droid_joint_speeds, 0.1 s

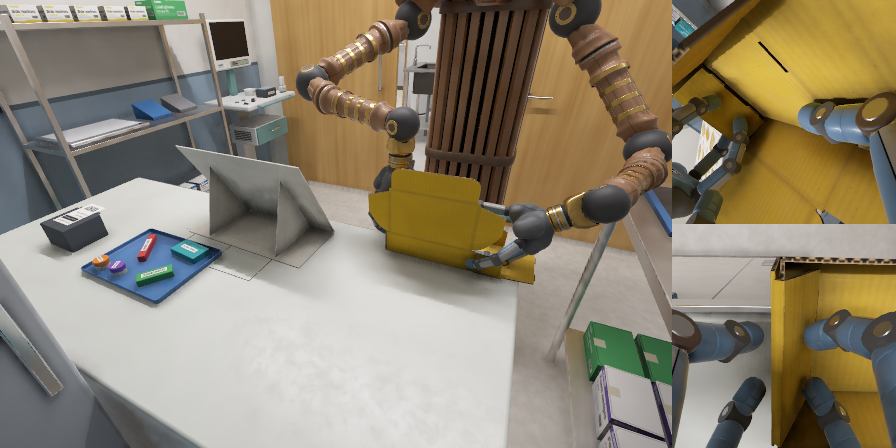R joints 36 70 -99 100 69 -85 21, 646 -90 48, 0 0 -100, 70 71 0, 51, tips 0 -35 178, 35 0 179, 0 36 179, -36 0 179. L joints 64 42 -87 91 94 -68 -70, 658 117 44, 6 -83 -56, -5 55 -83, 106, tips 0 29 179, 101 -4 177, 0 -97 179, -69 8 177. Torso joints 374. Base. Camera 1442 140 549, -76 -40 -52, -45 89 -4

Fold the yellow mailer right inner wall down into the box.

[0.00, 0.00, 0.00, 0.00, 0.00, 0.00, 0.00, 0.74, 0.000, 0.000, 0.000, 0.000, 0.000, 0.000, 0.000, 0.000, 0.000, 0.000, 0.000, 0.000, 0.00, 0.00, 0.00, 0.00, 0.00, 0.00, 0.00, 0.43, 0.000, 0.047, -0.002, -0.020, 0.000, -0.001, 0.000, 0.000, 0.000, 0.032, -0.054, 0.010, 0.000, 0.000, 0.000, 0.00]
